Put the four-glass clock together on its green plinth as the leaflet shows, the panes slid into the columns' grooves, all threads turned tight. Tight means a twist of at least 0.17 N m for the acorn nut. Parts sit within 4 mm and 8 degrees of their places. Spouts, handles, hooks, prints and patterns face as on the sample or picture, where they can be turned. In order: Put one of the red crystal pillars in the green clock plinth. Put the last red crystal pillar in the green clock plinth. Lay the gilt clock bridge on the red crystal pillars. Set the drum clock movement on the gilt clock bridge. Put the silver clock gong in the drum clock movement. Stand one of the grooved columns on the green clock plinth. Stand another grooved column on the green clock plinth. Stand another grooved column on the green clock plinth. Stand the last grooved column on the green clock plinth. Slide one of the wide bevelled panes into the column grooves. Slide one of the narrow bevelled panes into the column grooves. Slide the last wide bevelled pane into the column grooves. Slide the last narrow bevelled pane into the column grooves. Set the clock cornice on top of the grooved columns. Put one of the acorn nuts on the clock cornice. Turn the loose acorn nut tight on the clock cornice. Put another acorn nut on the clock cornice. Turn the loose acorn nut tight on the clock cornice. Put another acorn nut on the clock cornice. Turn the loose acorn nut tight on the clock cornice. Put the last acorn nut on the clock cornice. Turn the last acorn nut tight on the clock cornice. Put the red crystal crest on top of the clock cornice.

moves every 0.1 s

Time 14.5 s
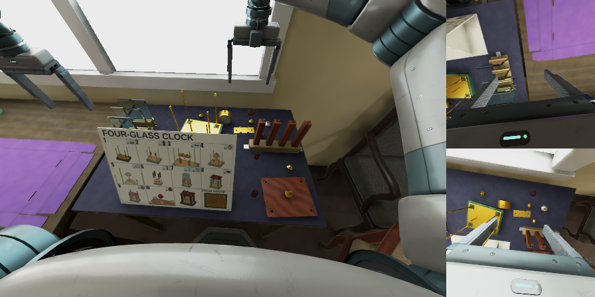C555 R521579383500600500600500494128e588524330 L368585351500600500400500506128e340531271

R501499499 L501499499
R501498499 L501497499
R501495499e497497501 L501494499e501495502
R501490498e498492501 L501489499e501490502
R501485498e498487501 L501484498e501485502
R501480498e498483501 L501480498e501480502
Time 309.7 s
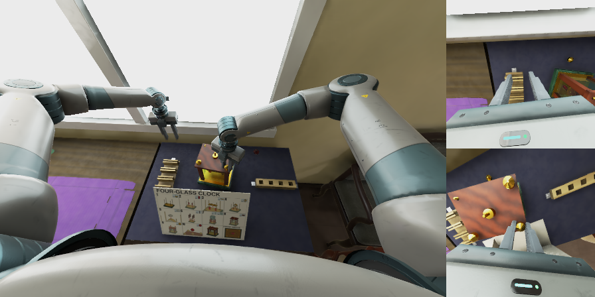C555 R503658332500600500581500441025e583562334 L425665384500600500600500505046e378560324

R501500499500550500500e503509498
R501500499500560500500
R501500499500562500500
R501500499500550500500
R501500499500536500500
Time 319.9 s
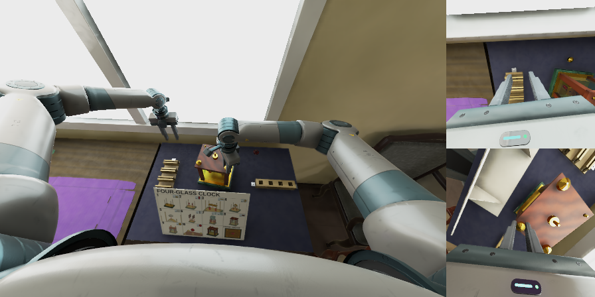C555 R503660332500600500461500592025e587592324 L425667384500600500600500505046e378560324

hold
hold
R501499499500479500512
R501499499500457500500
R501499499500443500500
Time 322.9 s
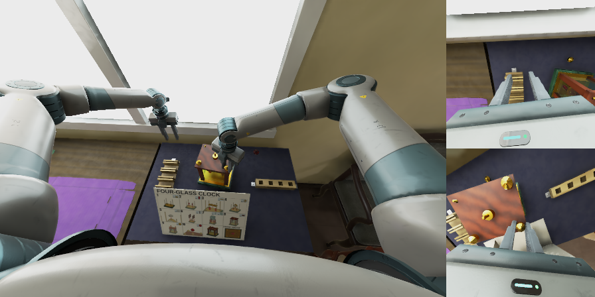C555 R503660332500600500576500435024e582562334 L425667384500600500600500505046e378560324

R501499499500561500500
R501499499500562500500
R501499499500562500500
R501499499500562500500e504516496
R501499499500562500500
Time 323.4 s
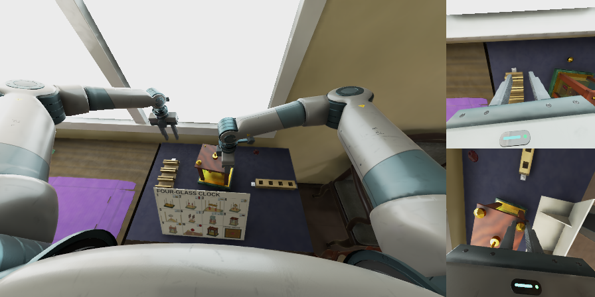C555 R503660332500600500491500400024e585570332 L425666384500600500600500505046e378560324

R501499499500562500500
R501499499500562500500e503515496
R501499499500562500500
R501499499500562500500
R501499499500562500500
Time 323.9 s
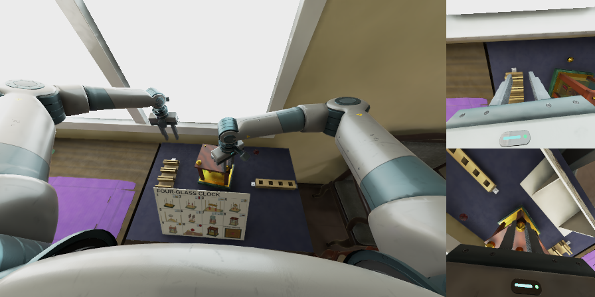C555 R503660332500600500413500451024e586577330 L425666384500600500600500505046e378560324

R501499499500562500500
R501499499500562500500e503517494
R501499500500562500500
R501499500500562500500
R501499499500487500500
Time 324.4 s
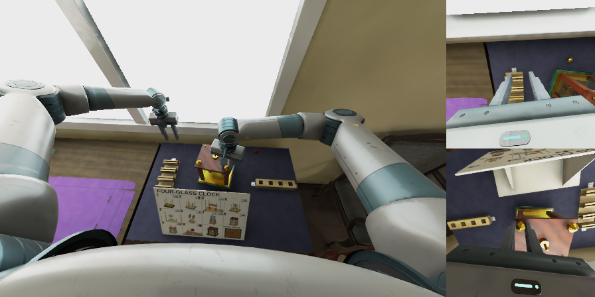C555 R503660332500600500409500542025e587585327 L425666384500600500600500505046e378560324

hold
hold
hold
hold
R501499498500504500500
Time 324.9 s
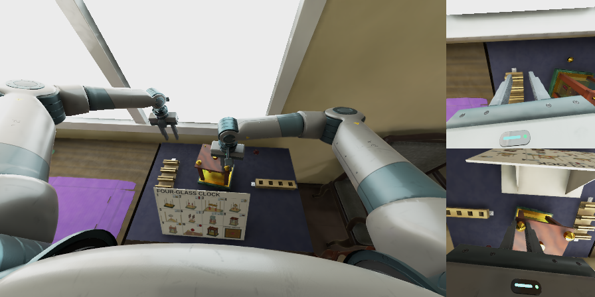C555 R503660332500600500401500514024e587583328 L425666384500600500600500505046e378560324

R501499498500511500500
R501499498500517500500
R501499498500518500500
R501499498500513500500
hold
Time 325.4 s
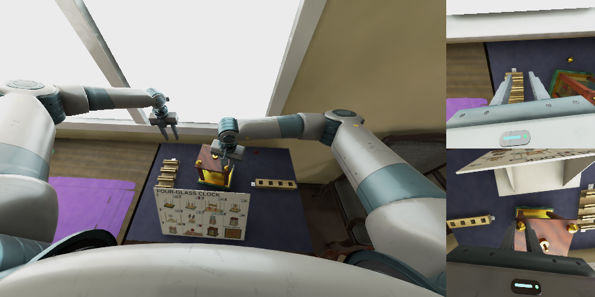C555 R503660332500600500405500532024e587585327 L425666384500600500600500505046e378560324

hold
hold
R501499498500502500522
hold
R501499499
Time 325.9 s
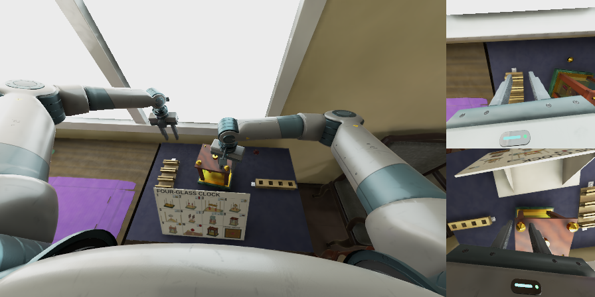C555 R503660332500600500406500535046e587585327 L425666384500600500600500505046e378560324

hold
hold
hold
hold
R501487499501500500514
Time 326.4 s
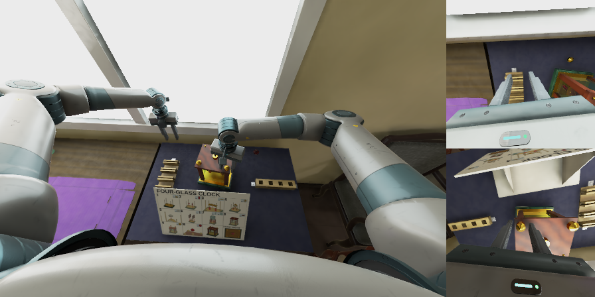C555 R503660332500600500406500535049e587585327 L425666384500600500600500505046e378560324

R502475499501499500500
R504468502501498500500
R509469506500496500500 L503499499
R518474518501492500500e515476502 L512502498500499500500
R528481529502487499500 L523507498
